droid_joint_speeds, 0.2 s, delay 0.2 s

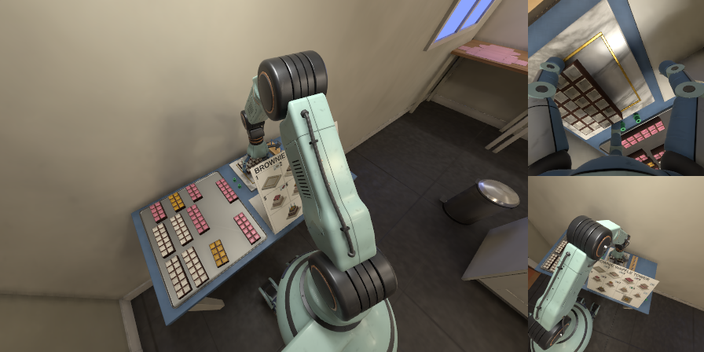R joints 14 38 93 -1 52 -134, 463 -137 57, -18 0 -98, -49 87 9, 141, tips 0 -84 145, 64 37 147, -67 39 146. Torso joints 279. Base. Camera 32 166 700, 48 -36 -80, -60 -80 0

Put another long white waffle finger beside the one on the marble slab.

[-0.01, 0.03, -0.02, 0.00, -0.02, 0.01, 0.03, 0.000, 0.000, 0.000, 0.000, 0.000, 0.000, 0.000, 0.000, 0.000, 0.000, 0.000, 0.000, 0.00]
